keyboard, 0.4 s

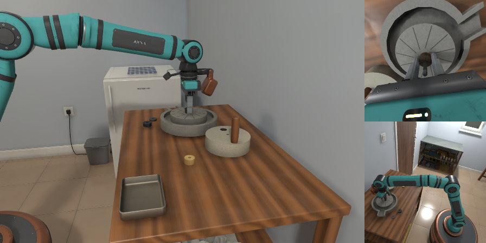R 23 309 923, 0 100 0, -16 0 99, 31. Camera 1185, 0 37 93, 100 1 0

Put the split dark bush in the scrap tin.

> r47 x30
